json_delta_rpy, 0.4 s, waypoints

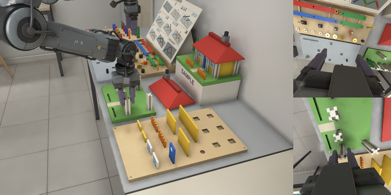R 164 -154 67, 0 0 -100, 100 0 0, 31. L 300 280 196, 0 0 -100, 0 -100 0, 94. Base. Camera 2 -941 611, 24 80 -55, 95 -30 -1

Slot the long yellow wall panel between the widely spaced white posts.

{"right": {"position": {"x": 0.0, "y": 0.0, "z": 40.0}, "rotation": {"roll": 0.0, "pitch": 0.0, "yaw": -0.4}}, "left": {"position": {"x": -0.1, "y": 0.7, "z": 0.0}}, "base": {"forward": -0.1, "left": 0.3, "turn_left": 0.0}}
